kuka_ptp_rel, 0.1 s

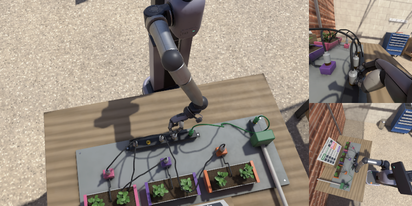R joints 104 5 24 88 83 78 30, 528 -205 890, 59 -33 -74, -44 -90 6, 1, tips 10 33 102, 24 52 106, 6 40 101, -9 36 47. Torso joints 832. Base. Camera 987 -450 2263, -42 13 -90, 30 95 0

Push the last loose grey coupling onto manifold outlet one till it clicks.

PTP_REL {A1 0.31, A2 0.01, A3 0.06, A4 0.54, A5 0.03, A6 0.14, A7 0.28}
GRIP(5.1)
SET_thumb({thumb_x -0.4, thumb_y -2.0, thumb_z 0.1})
SET_index({index_x 0.5, index_y 1.7, index_z 0.0})
SET_middle({middle_x 0.5, middle_y 1.7, middle_z 0.1})
